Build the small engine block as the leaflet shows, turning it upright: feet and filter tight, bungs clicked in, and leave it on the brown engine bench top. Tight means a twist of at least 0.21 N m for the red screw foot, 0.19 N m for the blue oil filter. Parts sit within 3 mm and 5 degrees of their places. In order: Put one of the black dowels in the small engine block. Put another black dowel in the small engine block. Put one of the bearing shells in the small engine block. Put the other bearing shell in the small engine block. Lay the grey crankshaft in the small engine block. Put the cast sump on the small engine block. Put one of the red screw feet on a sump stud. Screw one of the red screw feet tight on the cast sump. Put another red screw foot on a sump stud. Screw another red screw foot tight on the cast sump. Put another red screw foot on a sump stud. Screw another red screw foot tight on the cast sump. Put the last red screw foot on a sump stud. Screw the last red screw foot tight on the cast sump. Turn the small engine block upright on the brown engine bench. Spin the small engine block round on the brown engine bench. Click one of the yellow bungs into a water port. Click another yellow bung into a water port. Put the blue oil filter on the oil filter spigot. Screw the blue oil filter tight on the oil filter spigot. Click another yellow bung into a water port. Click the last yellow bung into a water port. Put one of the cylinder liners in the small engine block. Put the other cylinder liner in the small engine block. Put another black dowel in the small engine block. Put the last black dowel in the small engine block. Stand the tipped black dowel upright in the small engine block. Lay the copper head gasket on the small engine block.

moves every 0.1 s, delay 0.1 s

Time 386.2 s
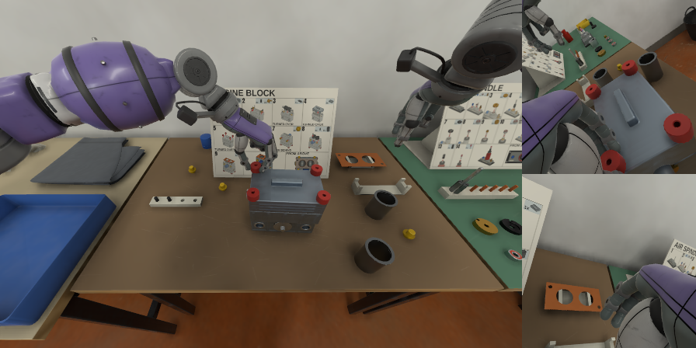C545 R579552339500600500554500584038t515520624i524573625m506573625r490540566e614510259 L495569331500600498401500511019t515471624i524438625m506436625r490457556e411523293 E500545

L501499500499555499500
L501500500499554500500e555497517
L501500500500555500500
L501499499500555500500e559491510
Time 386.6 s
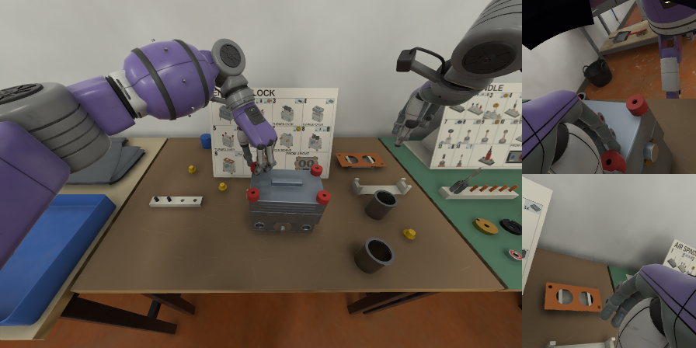C545 R579552339500600500554500584038t515520624i524573625m506573625r490540566e614510259 L495569331499600498438501579019t515471624i524438625m506436625r490457556e431527301 E500545

L502499499500553501500e554485504
L502500499500551501500e549472499
L501499499500548501500e542466495
L501498499500533501500e527476495
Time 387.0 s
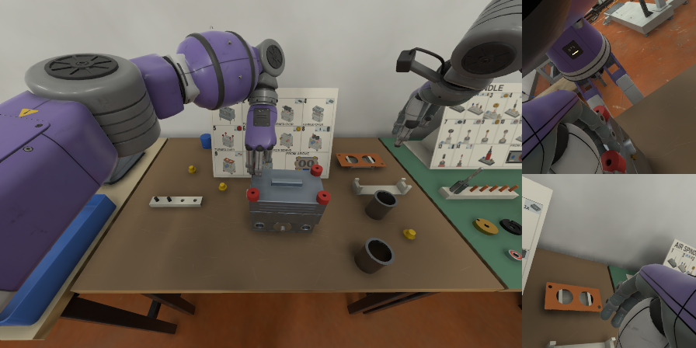C545 R579553339500600500554500584038t515520624i524573625m506573625r490540566e614510259 L495569331498600500510501600019t515471624i524438625m506436625r490457556e452520303 E500545

L501499499
hold
hold
hold
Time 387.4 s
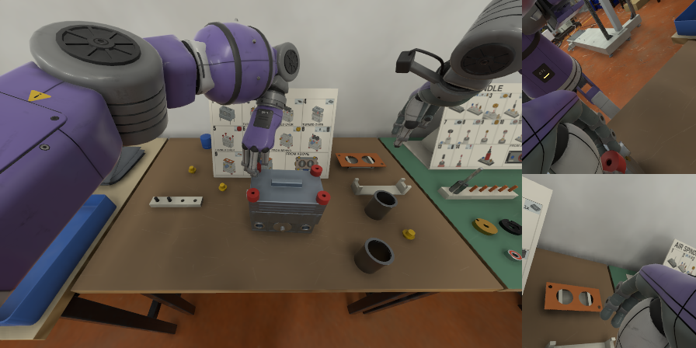C545 R579553339500600500554500584038t515520624i524573625m506573625r490540566e614510259 L495569331497600500529501596019t515471624i524438625m506436625r490457556e459515301 E500545

L501499499500497500500t498489498i499503499m500504499
L501499499500493500500t499496499i500501499m500502499
L501499499500484500500t500501500i500499500m500499500
L501499499500473500500i500499500e484499502
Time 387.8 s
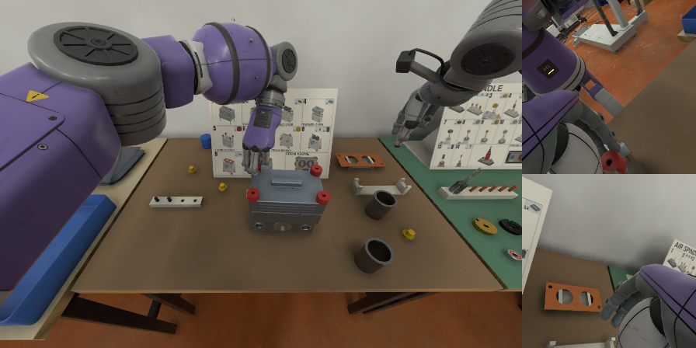C545 R579553339500600500554500584038t515520624i524573625m506573625r490540566e614510259 L495569331497600500522500598020t515472625i524438625m506436625r490457556e458515302 E500545

L501500499500461500500t501501500i500498501m500498500
L500500500500451500500t501501500i500498500m500498500
Re500500500 L500500500499447500500t501503500i500497500m500497500e446506497
L499500500499445500500
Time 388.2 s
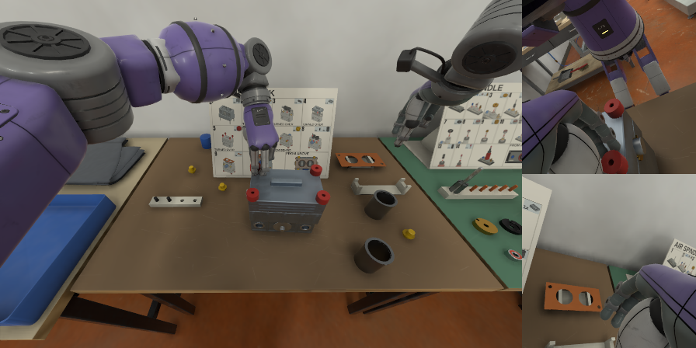C545 R579553339500600500554500584038t515520624i524573625m506573625r490540566e614510259 L495569331497600498453500588026t515475625i524435625m506433625r490457556e441515302 E500545

L499499500500447499500t501502499
L500499500500446499500t500500499i500497500m500499500r500502504e446490482
L500499501500445499500t500499500r500503506
L500500501500446499500t499499500r500503507e462475477
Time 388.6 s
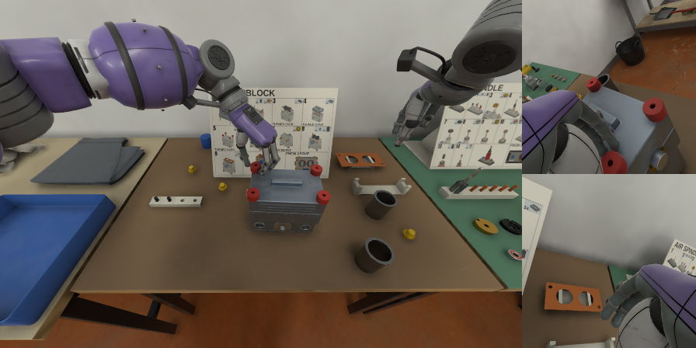C545 R579552339500600500554500584038t515520624i524573625m506573625r490540566e614510259 L495569331498600497408500538030t516477624i524432626m506431625r490458558e424514297 E500545

L500500500501449499500r500501506
L500500500501452499500r500500504e491455478
L500500500500461499500r500500503
L500499500500474500500
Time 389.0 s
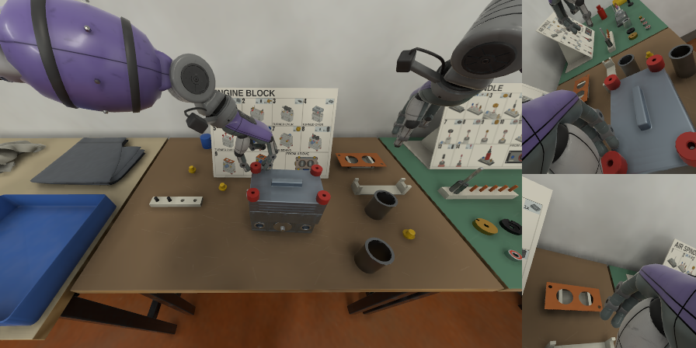C545 R579553339500600500554500584038t515520624i524573625m506573625r490540566e614510259 L495569331501600497406501467030t515476624i524431625m506431625r490460565e413499288 E500545

L500500500500480500500
L499500500501482500500
L499500500501482500500
L499500500500482501500e534467488
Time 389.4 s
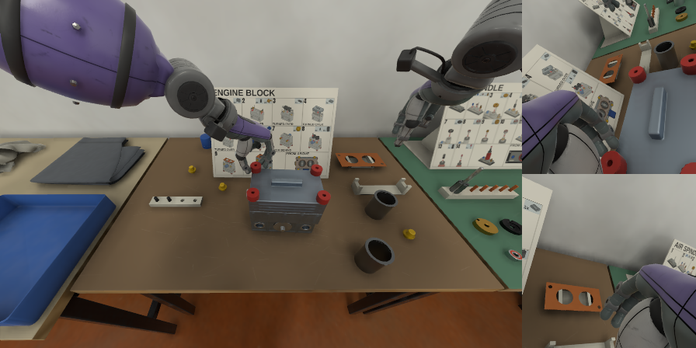C545 R579552339500600500554500584038t515520624i524573625m506573625r490540566e614510259 L495569331503600498420501441030t515476624i524431625m506431625r490460566e420484283 E500545

L500500500500482501500e524479491
L500500500500482500500e515489495
L500500500500481500500e506496498
L500499500500482500500e497504502
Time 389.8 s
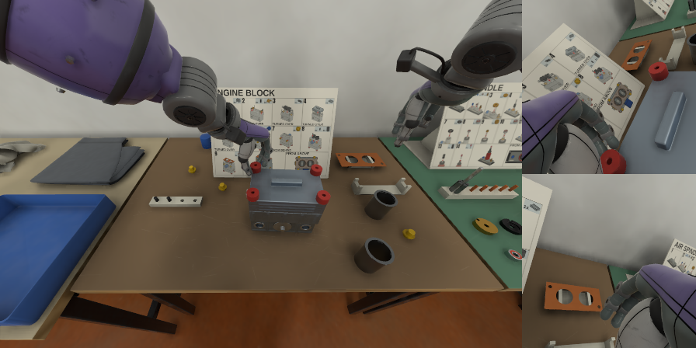C545 R579552339500600500554500584038t515520624i524573625m506573625r490540566e614510259 L495569331502600499440500420030t515476624i524431625m506431625r490460566e431474279 E500545

L500500500500482500500e492509506
L500499501500481499500e492512508
L500500501500471500500e495517513
L500501500500457500500e503525521
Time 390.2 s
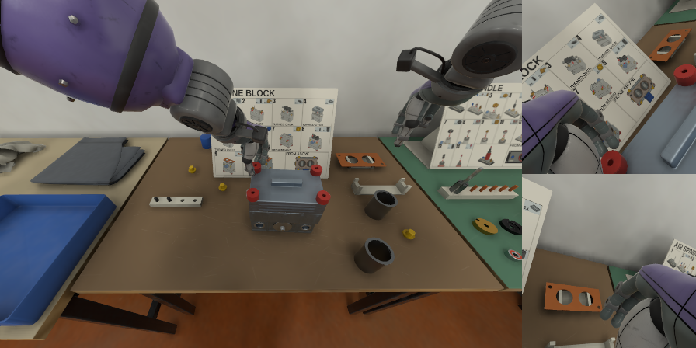C545 R579553339500600500554500584038t515520624i524573625m506573625r490540566e614510259 L495569331503600500469500405030t515476624i524431625m506431625r490460566e428479283 E500545

L500500501500448500500e513532527
L500500500500446500500e522536529
L500501499500447501500e532527523
L500501499500446501500e538526520
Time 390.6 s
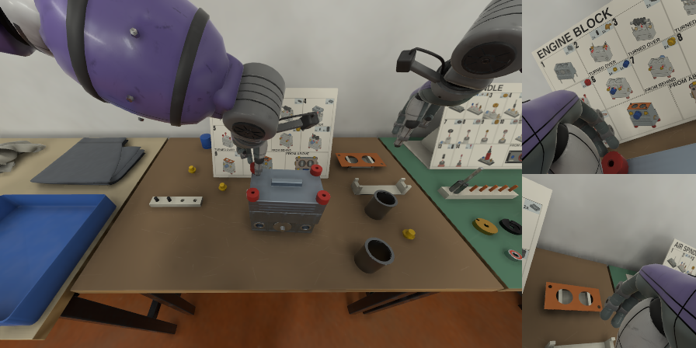C545 R579553339500600500554500584038t515520624i524573625m506573625r490540566e614510259 L495569332503600502544501410030t515476624i524431626m506431625r490460566e436492293 E500545

L501501499499446501500
L501501499499446501500e542512508
L501501499499447501500
L501500499500449501500e533511503
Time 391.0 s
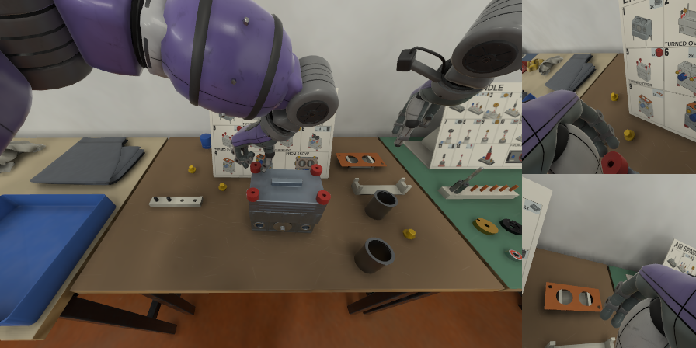C545 R579552339500600500554500584038t515520624i524573625m506573625r490540566e614510259 L495568331501600503591501459030t515476624i524431625m506431625r490460566e448497297 E500545

L500501499500464500500e523505501
L500500500500485500500
hold
hold
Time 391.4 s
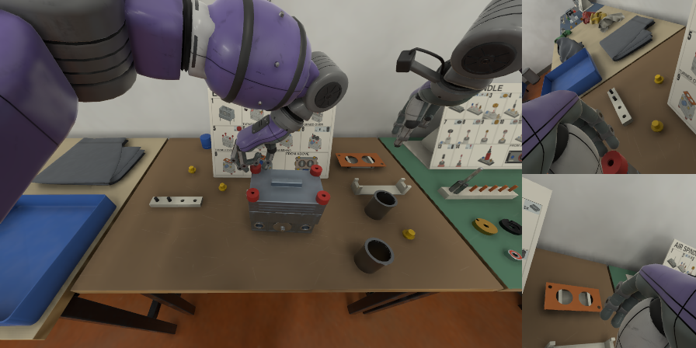C545 R579553339500600500554500584038t515520624i524573625m506573625r490540566e614510259 L495569331499600503600501501030t515476624i524431625m506431625r490460566e458500298 E500545

L500501500500504500500t500499500i500502500m500502500
L500501500500508500500t500496500i500506500m500505500
L500500500500517500500
L500500500500527500500t500496500i500505500m500505500
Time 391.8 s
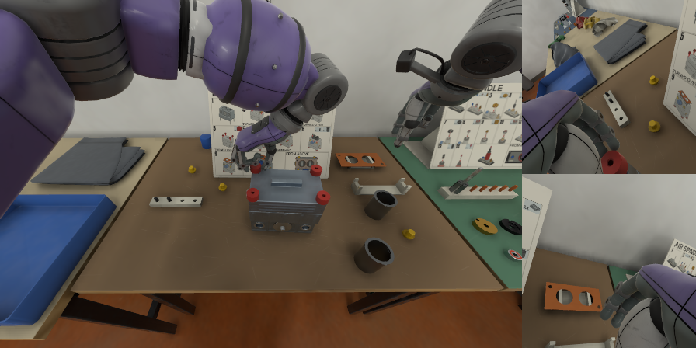C545 R579553339500600500554500584038t515520624i524573625m506573625r490540566e614510259 L495569331499600503600501493025t515474624i524434626m506434625r490460566e457500298 E500545

L500500500500539500500i499502499m500501499
L500500500500549500500t501486496i499506498m500506497r500500498e469486494
L500500499500554500500t501475491i498511496m499510495r500500497e458495496
L499500500500553499500t501474490i498512496m499511495
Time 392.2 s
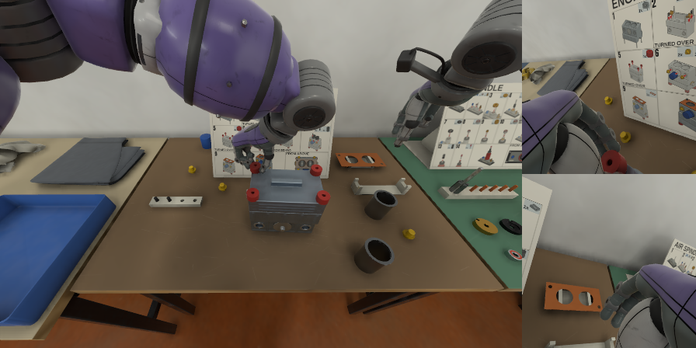C545 R579553339500600500554500584038t515520624i524573625m506573625r490540566e614510259 L495569331501600503577501436020t516472624i524437625m507436625r490460565e448495296 E500545

L499499501500553499500t500475491i498513496m499513495r500500497
L499499500500553500500r500500497
L500499500500553500500t500477492m500511496e450506486
L500500500499553499500t499479493i498511496m500510496r500500497
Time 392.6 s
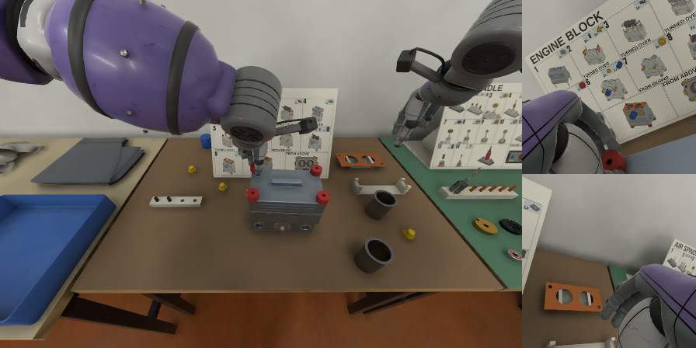C545 R579553339500600500554500584038t515520624i524573625m506573625r490540566e614510259 L495569331502600501500501400018t517471624i524438625m506437625r490460561e423498292 E500545

L499500500499550499500t499482494i499509497m500509497e459511485
L499500500500546499500t499484495i499508497m500508497r500499497
L500500500500543499500t499485496i499508498
L500500500500540499500t498486496i499507498m500508497r500499498
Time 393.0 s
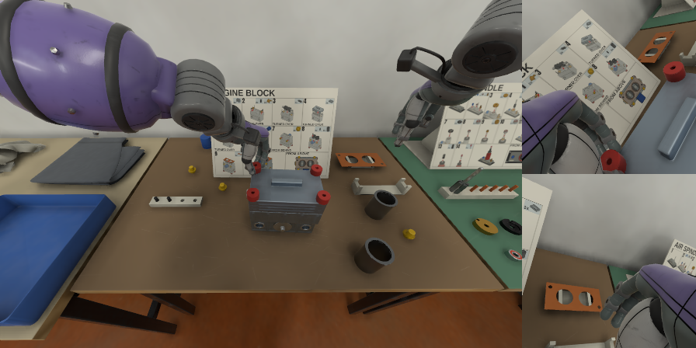C545 R579552339500600500554500584038t515520624i524573625m506573625r490540566e614510259 L495569331502600499442500419018t516471624i524438625m506436625r490459558e412501288 E500545

L500499501500537499500t499487496r500499499
L500500501499538499500i499506498m500507497r500499499e494537507
Re500500500 L500500501499541500500t500488496r500499499e499551512
L500500500500543500500t500487496r500499499
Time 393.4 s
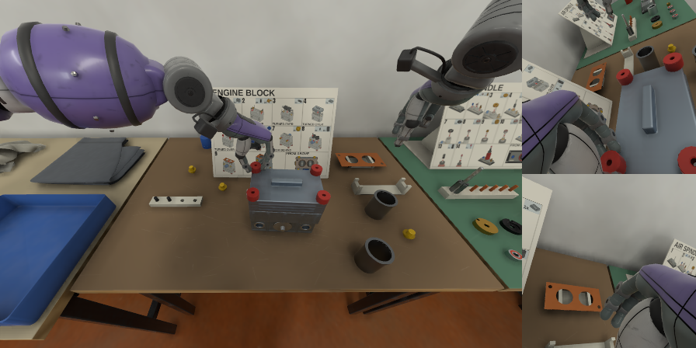C545 R579552339500600500554500584038t515520624i524573625m506573625r490540566e614510259 L495569331501600498407500463019t515472624i524438625m506436625r490458556e407511288 E500545

L500500500500549500500t500485496
L500500500500553500500t500483495i499507498m500508497
L500500500500554500500t500482495m499509497
L501500500500554500500
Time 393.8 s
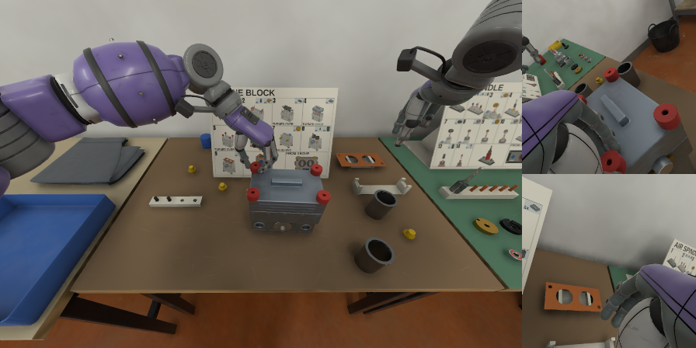C545 R579552339500600500554500584038t515520624i524573625m506573625r490540566e614510259 L495569331500600498410501543019t515471624i524438625m506436625r490457556e420526297 E500545

L501500500500554500500e557496518
L501500499500553501500t500484495m500508497
L501500499500555502500e559490508
L501500499500553502500t500485496i499506498m500507497e555484504
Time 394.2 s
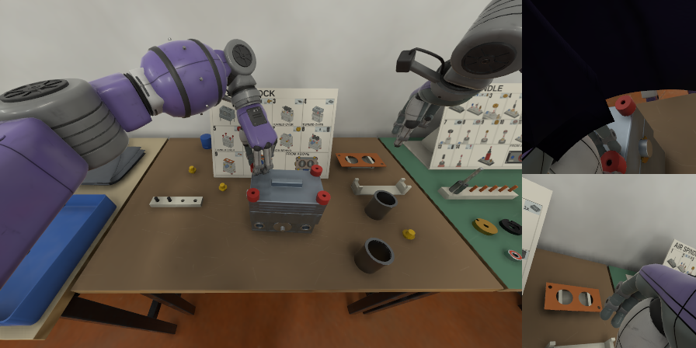C545 R579553339500600500554500584038t515520624i524573625m506573625r490540566e614510259 L495570331499600498458501591019t515472624i524439625m506437625r490457556e437526302 E500545

L501500499501551501500t500485496i499505499e546474499
L501499499501547501500m500506498e539468495
L500499499500530502500t499485496
Li499504498m500505498
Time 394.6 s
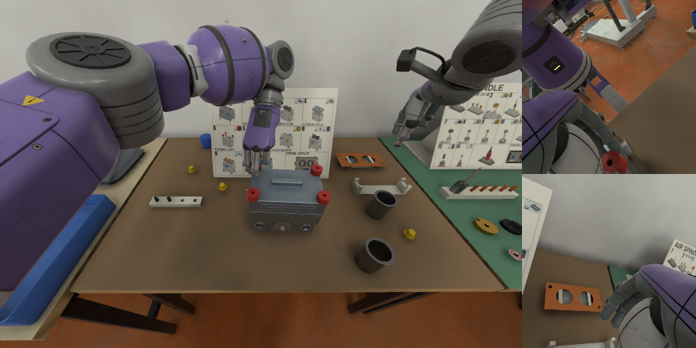C545 R579552339500600500554500584038t515520624i524573625m506573625r490540566e614510259 L495569331498600500525501597019t516472624i524439625m506437625r490457556e456516302 E500545

L500500499501502501500t498486496
Lt498487496m500504498e502496499
Li499504499
Lt498484495i499505499m500505498
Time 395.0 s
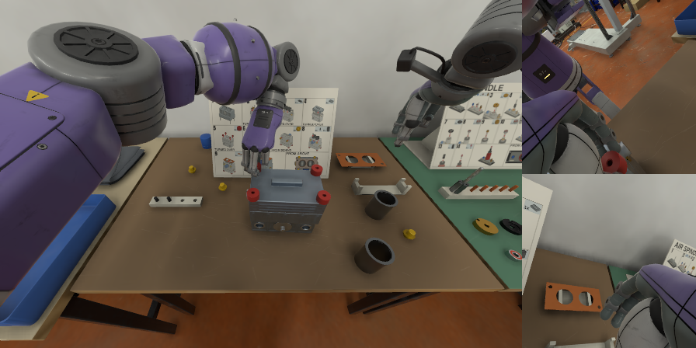C545 R579552339500600500554500584038t515520624i524573625m506573625r490540566e614510259 L495569331498600500530501596019t516473624i524439625m506437625r490457556e458515301 E500545

Lt499487496i499504499m500504498
L500499499500497501500t499496499i500501499m500502499
L500499499500493501500t500501500i500499500m500499500
L500499500501483501500t500501500
L500500500501473501500t500502500i500498500m500498500e484497501
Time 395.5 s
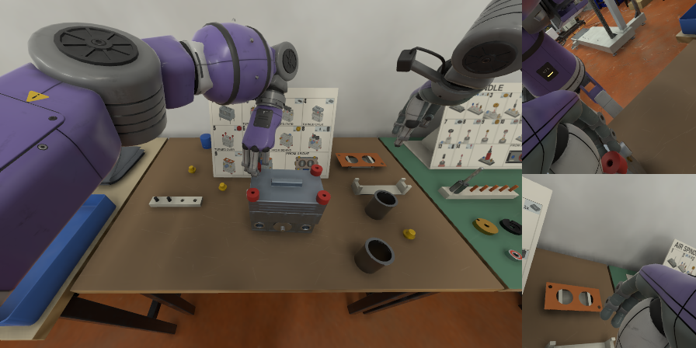C545 R579552339500600500554500584038t515520624i524573625m506573625r490540566e614510259 L495569331498600499525501597021t516474624i524438625m506437625r490457556e458515302 E500545

L500500500500461501500t500502500i500497500m500497500
L500500501500451500500t500502500i500497500
L499501501500448500500
L499500500500447500500e442503493
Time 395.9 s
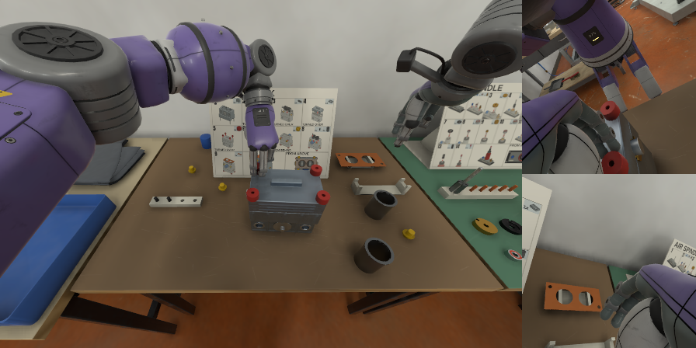C545 R579553339500600500554500584038t515520624i524573625m506573625r490540566e614510259 L495569331498600498464501593027t515477624i524435625m506434625r490457556e441515302 E500545

L499499500500446500500t500499500i500498500m500498500r500501504
L499499500500446500500i500497500r500501505
L500498501501447499500r500501505e453485480
L500500501501447499500r500501506
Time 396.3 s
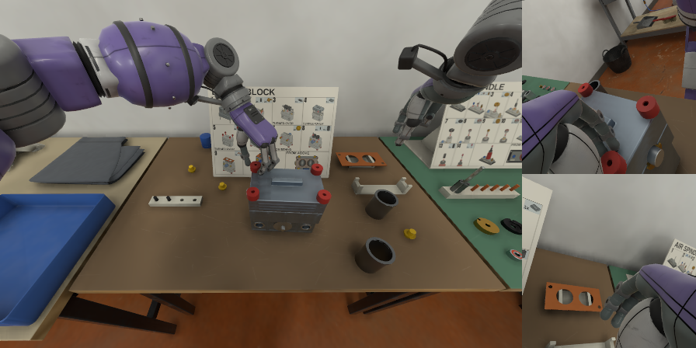C545 R579552339500600500554500584038t515520624i524573625m506573625r490540566e614509259 L495569331498600497409500541029t515476624i524432625m506432625r490458560e419512295 E500545

L500500501501448499500r500501505e473467477
L499501500500450499500r500501504
L500499500500456499500m500499500e507447480
L501499499500462500500
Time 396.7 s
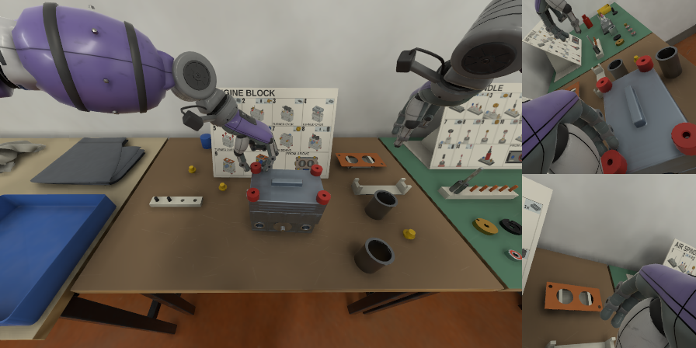C545 R579553339500600500554500584038t515520624i524573625m506573625r490540566e614510259 L495569331501600497403500476029t515476624i524431625m506432625r490459565e413501289 E500545

L500500499501467501500
L498500500501473500500e545451482
L498499500500479500500e527474489
L499500500500483500500e512490495
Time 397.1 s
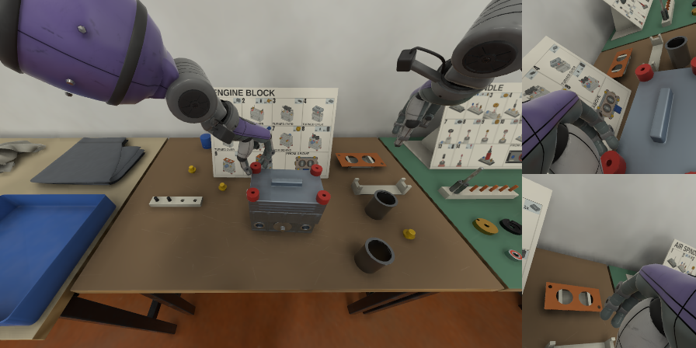C545 R579552339500600500554500584038t515520624i524573625m506573625r490540566e614510259 L495569331502600499426501432030t515476624i524431625m506431625r490460565e428477281 E500545

L499500501500484500500
L501500501500484500500e497503502
L501499500500484500500e492509505
L500500500500483500500e491511507
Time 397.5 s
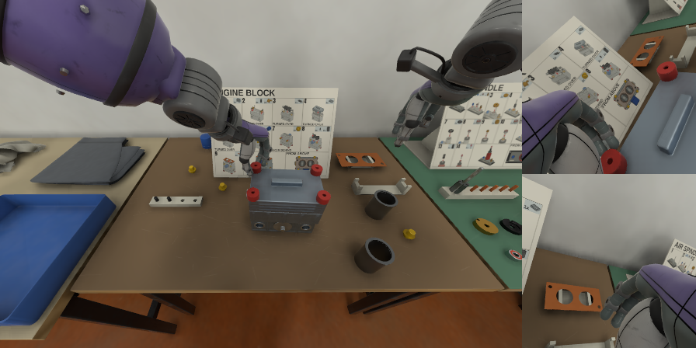C545 R579552339500600500554500584038t515520624i524573625m506573625r490540566e614510259 L495569331503600499444500417030t515476624i524431625m506431625r490460566e430475280 E500545

L500501500500471500500e494518513
L500500501500456500500e500526521
L500500501500448501500e510532527
L500500500500448501500e521534528
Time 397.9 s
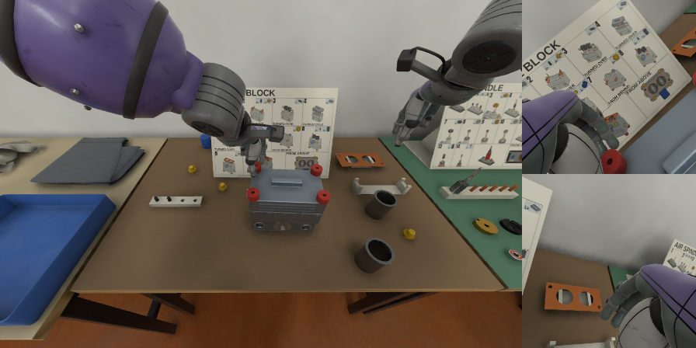C545 R579552339500600500554500584038t515520624i524573625m506573625r490540566e614510259 L495569332503600500495501400030t515476624i524431625m506431625r490460566e430486288 E500545

L500501499500448501500
L500501499500448501500e545507512
L501500499500447501500
L501501499500446501500e543508506
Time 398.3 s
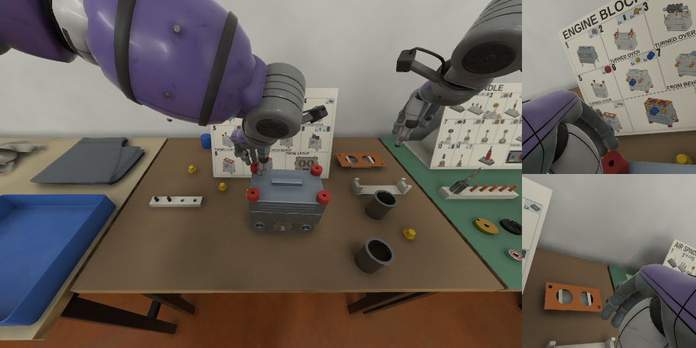C545 R579553339500600500554500584038t515520624i524573625m506573625r490540566e614510259 L495569332502600502558501418030t515476624i524431625m506431625r490460566e441491294 E500545

L500501499499447500500
L500501499499451500500
L500500499499466501500
hold
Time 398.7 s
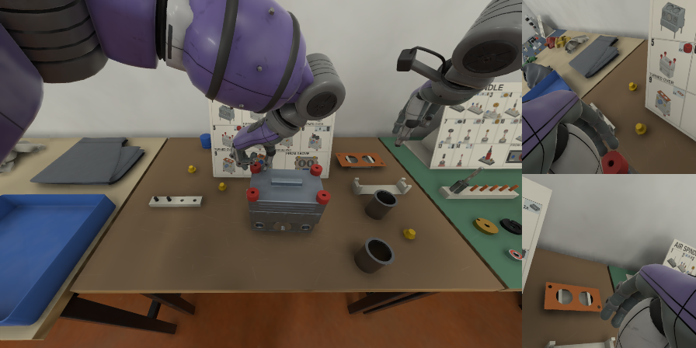C545 R579552339500600500554500584038t515520624i524573625m506573625r490540566e614510259 L494569331501600503598500481030t515476624i524431625m506431625r490460566e455496297 E500545

L500500500500498500500
L500501500
hold
hold
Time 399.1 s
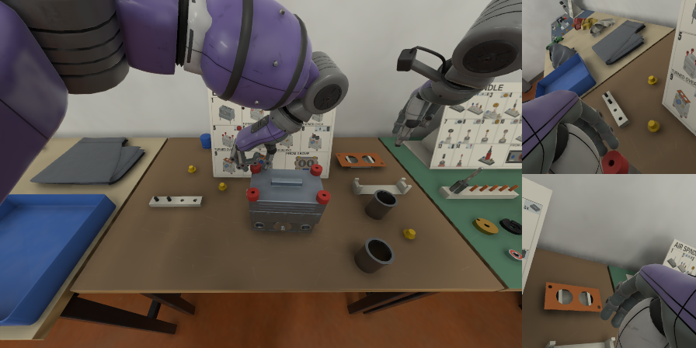C545 R579552339500600500554500584038t515520624i524573625m506573625r490540566e614510259 L495569331500600503600501494030t515476624i524431625m506431625r490460566e458498297 E500545

hold
L500499500500503500500t500496500i500504500m500504500
L500499501500508500500e499494498
L500499501500517500500t500496500m500504500
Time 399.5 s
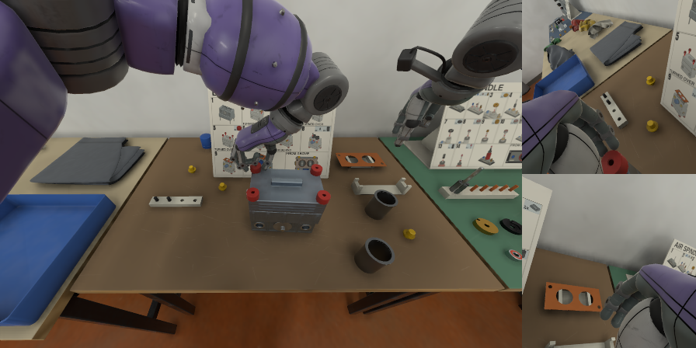C545 R579552339500600500554500584038t515520624i524573625m506573625r490540566e614510259 L495569331500600503599501488025t515474624i524434625m506433625r490460566e457497297 E500545

L500500500500527500500t500501500i500504500m500504500
L500500500500539500500t500492498i499503499m500503499
L500500500500547500500t501479494i498508498m499508497r500500497e464496498
L500500500500552499500t502468487i498513495m499512494e453506500
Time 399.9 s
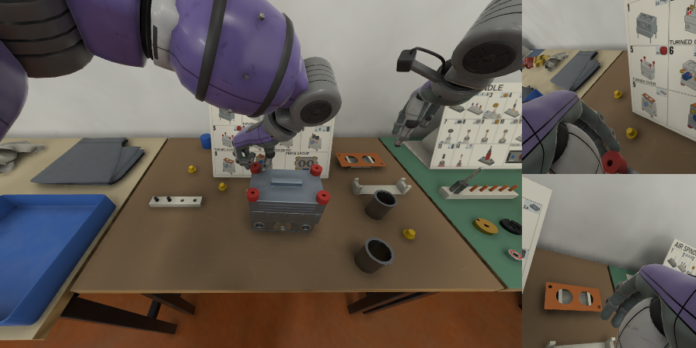C545 R579553339500600500554500584038t515520624i524573625m506573625r490540566e614510259 L495569332500600502585501447021t516473624i524437625m506436625r490460565e452494296 E500545

L499500500500552499500m499512494r500500497e448510498
L499499500500553499500t501471488i498514495m500514494r500500497
L499499501500552500500t501473490m500513495
L499499501500553500500t500475491i498512496m500512496r500500497e450508486
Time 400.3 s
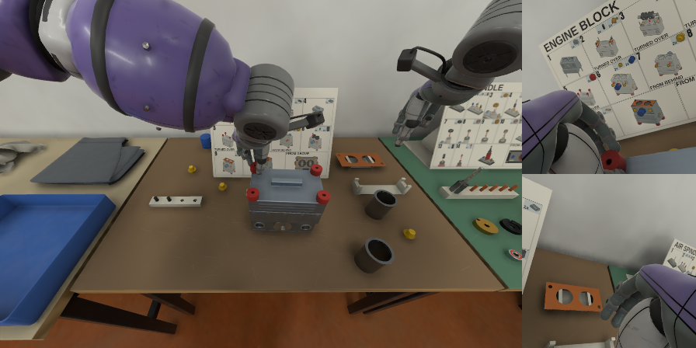C545 R579552339500600500554500584038t515520624i524573625m506573625r490540566e614510259 L495569331502600501524500403018t517470624i524437624m506437624r490460561e432497295 E500545

L499499501500552499500t500476492i499511497m500511496r500499497
L500500501500548499500t499479493i499510497m500509496e462511486
L500500501500544499500t499481494i499508497m500509496r500499498
L500500501500542499500t499484495i498507498m499507497r500499498
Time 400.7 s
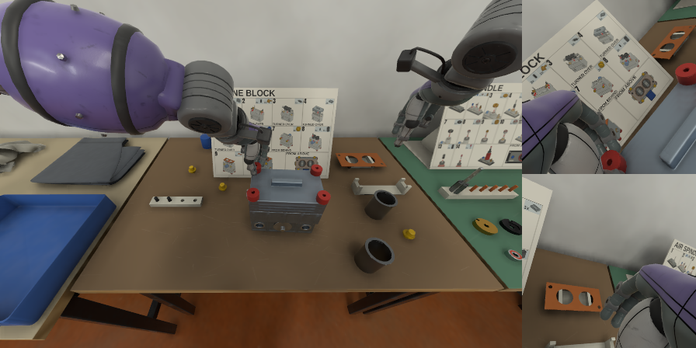C545 R579553339500600500554500584038t515520624i524573625m506573625r490540566e614510259 L495569331502600499453500412018t516471624i524438625m507436625r490459558e414501289 E500545

L500500501500540499500t500485495i499506498
L500499501500538499500t500485496r500499499
L501500502499539499500t500484495e496538508
L501500502499541499500t500483495e502551512
